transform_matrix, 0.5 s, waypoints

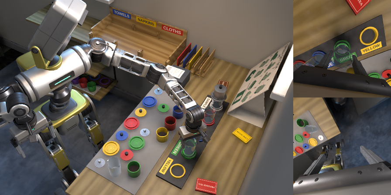R 287 -227 348, 0 0 -100, 0 -100 0, 110. L 570 311 94, 0 0 -100, -41 -91 0, 59. Base. Camera 994 -350 1209, -50 47 -73, 69 72 -2
right matrix: 1.000 0.000 0.000 0.287 0.000 -1.000 0.000 -0.227 0.000 0.000 -1.000 0.348; gripper: 0.110
left matrix: 0.914 -0.406 -0.002 0.570 -0.406 -0.914 0.000 0.311 -0.002 0.001 -1.000 0.094; gripper: 0.059
base: 0.000 0.000 0.000

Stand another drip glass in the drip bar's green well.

right matrix: 1.000 0.000 0.000 0.287 0.000 -1.000 0.000 -0.228 0.000 0.000 -1.000 0.348
left matrix: 0.914 -0.405 -0.002 0.570 -0.405 -0.914 0.001 0.311 -0.002 0.000 -1.000 0.085; gripper: 0.074
